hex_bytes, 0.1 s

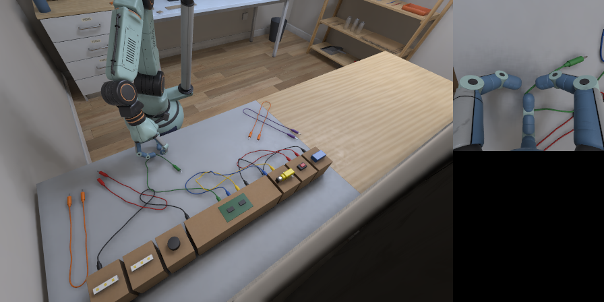R -217 621 480, 31 94 -15, 6 -18 -98, 24, tips 0 -20 132, 17 10 133, -17 10 133. Base. Camera 636, 5 78 63, 100 -6 0

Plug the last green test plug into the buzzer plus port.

83385578C800800800D47800800800800800800800800800800800800
